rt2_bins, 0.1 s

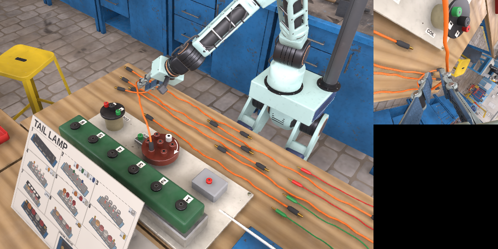R 441 -341 126, 5 -70 -71, 70 -48 52, 21. Base. Camera 1143 438 905, -57 -47 -68, -65 76 2

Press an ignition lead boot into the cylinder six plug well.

0 123 118 123 128 147 145 216 128 128 128
